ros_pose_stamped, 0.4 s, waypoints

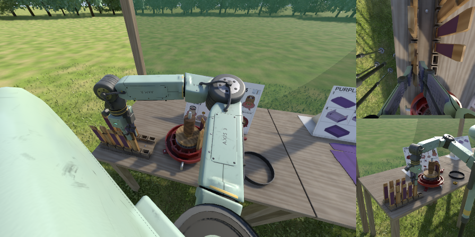R 352 443 907, 0 0 -100, 91 42 0, 15. Base. Camera 220 51 1351, 56 45 -69, 62 -78 0
pose: {position: {x: 0.3525, y: 0.4434, z: 0.9072}, orientation: {x: 0.539, y: 0.842, z: 0.000, w: 0.000}}
gripper: {position: 0.0147}
base: {forward: 0.0000, left: 0.0000, turn_left: 0.000}

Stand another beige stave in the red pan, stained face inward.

gripper: {position: 0.0001}
